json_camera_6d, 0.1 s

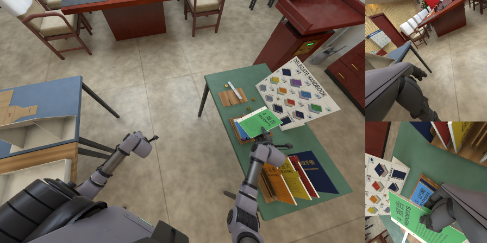R 487 50 767, 3 -85 53, 43 49 76, 0, tips 15 36 124, 21 53 125, 5 51 125, -11 48 121, -28 48 108. L -249 119 821, 4 34 94, 72 64 -26, 96, tips 15 12 123, 26 -105 124, 5 -106 125, -16 -106 122, -40 -102 103. Base. Camera 878, 0 -39 -92
{"right": {"position": [0.487, 0.050, 0.767], "rotation": [0.902, -0.208, -0.378, 0.431, 0.489, 0.758], "gripper": 0.000, "thumb": [0.015, 0.036, 0.124], "index": [0.021, 0.053, 0.125], "middle": [0.005, 0.051, 0.125], "ring": [-0.011, 0.048, 0.121], "little": [-0.028, 0.048, 0.108]}, "left": {"position": [-0.249, 0.119, 0.821], "rotation": [0.693, -0.688, 0.216, 0.720, 0.643, -0.262], "gripper": 0.096, "thumb": [0.015, 0.012, 0.123], "index": [0.026, -0.105, 0.124], "middle": [0.005, -0.106, 0.125], "ring": [-0.016, -0.106, 0.122], "little": [-0.040, -0.102, 0.103]}, "base": [0.000, 0.000, 0.000]}

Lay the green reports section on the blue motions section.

{"right": {"position": [0.494, 0.052, 0.800], "rotation": [0.955, -0.030, -0.294, 0.271, 0.488, 0.830], "gripper": 0.000, "thumb": [0.021, 0.076, 0.100], "index": [0.019, 0.031, 0.114], "middle": [0.005, 0.038, 0.118], "ring": [-0.010, 0.043, 0.118], "little": [-0.029, 0.048, 0.108]}, "left": {"position": [-0.248, 0.119, 0.821], "rotation": [0.693, -0.688, 0.216, 0.720, 0.643, -0.262], "gripper": 0.096, "thumb": [0.015, 0.012, 0.123], "index": [0.026, -0.105, 0.124], "middle": [0.005, -0.106, 0.125], "ring": [-0.016, -0.106, 0.122], "little": [-0.040, -0.102, 0.103]}, "base": [0.000, 0.000, 0.000]}
